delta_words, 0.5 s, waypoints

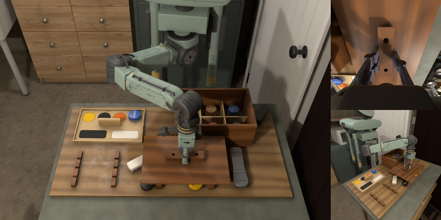R 60 988 731, 0 100 0, -1 0 -100, 32. Base. Camera 1097, -1 72 69, 100 1 0

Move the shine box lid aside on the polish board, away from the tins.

R left 64 up 74 away 1 tipaway 0 close 32
